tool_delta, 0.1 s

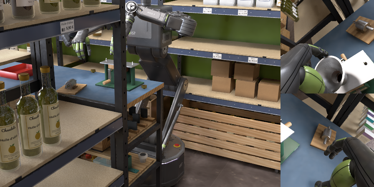R -295 475 2026, 18 98 -7, -37 0 -93, 60, tips 15 9 124, 24 84 125, 7 84 125, -9 40 66, -21 39 60. L -109 424 1917, 0 100 0, 49 0 87, 96, tips 15 9 124, 24 -103 125, 6 -103 125, -10 -40 66, -21 -39 60. Base. Camera 607, 0 32 95, 100 1 0

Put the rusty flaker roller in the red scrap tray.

R500500500t500501499i500500500m500500500l500500500 L500500500500500500499t500497501i500503500m500502500r500500500l500500500 B500500500
